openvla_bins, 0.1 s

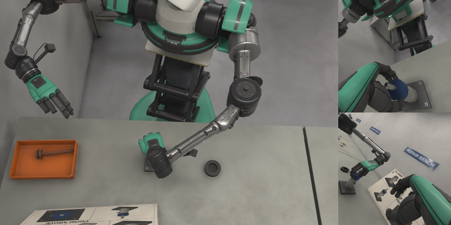R -329 -5 1034, 37 76 53, 58 26 -78, 34, tips 15 22 124, 24 71 125, 6 71 126, -10 40 66, -22 39 59. L -41 134 1118, -1 45 89, 25 87 -43, 45, tips 13 -15 124, 23 -76 125, 6 -75 125, -10 -43 56, -22 -42 51. Base. Camera 1163, 1 -46 -89

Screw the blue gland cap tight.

128 128 128 128 128 128 92 128 128 128 128 128 128 128 128 128 128 128 128 128 128 128 129 128 127 129 110 94 135 128 131 128 128 126 128 128 126 128 128 128 128 128 128 128 128 128 128
